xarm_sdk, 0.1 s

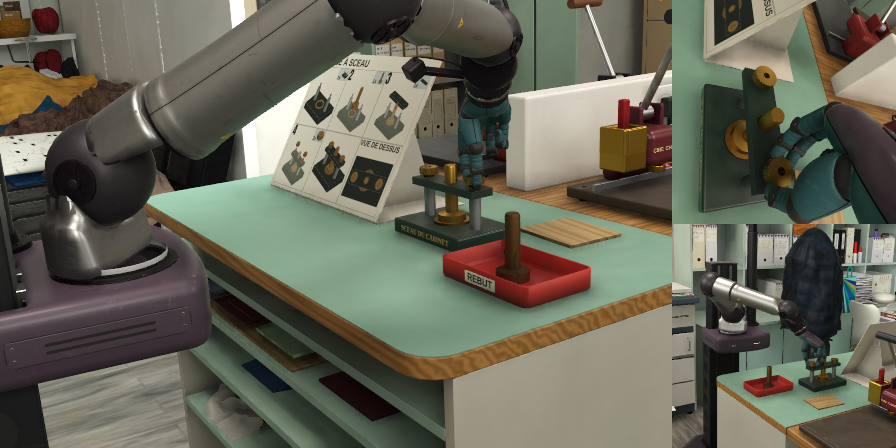R 612 119 108, 0 -2 -100, 45 89 -2, 21, tips 14 28 124, 24 64 125, 6 64 125, -10 41 62, -21 40 56. Camera -53 -908 382, 38 89 -27, 91 -41 -7
arm.set_servo_cartesian([612.0, 118.6, 108.3, -178.7, 0.4, 153.4])
arm.set_gripper_position(189)
arm.move_thumb(14.2, 27.8, 124.2)
arm.move_index(23.7, 64.3, 125.0)
arm.move_middle(5.9, 64.1, 125.0)
arm.move_ring(-9.5, 40.8, 62.2)
arm.move_little(-20.8, 39.7, 56.0)

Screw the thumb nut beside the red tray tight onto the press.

arm.set_servo_cartesian([611.0, 118.3, 107.7, -179.3, 0.3, 121.4])
arm.set_gripper_position(59)
arm.move_thumb(17.2, 50.8, 116.2)
arm.move_index(21.7, 54.3, 122.0)
arm.move_middle(5.9, 53.1, 121.0)
arm.move_ring(-10.5, 40.8, 59.2)
arm.move_little(-20.8, 39.7, 54.0)
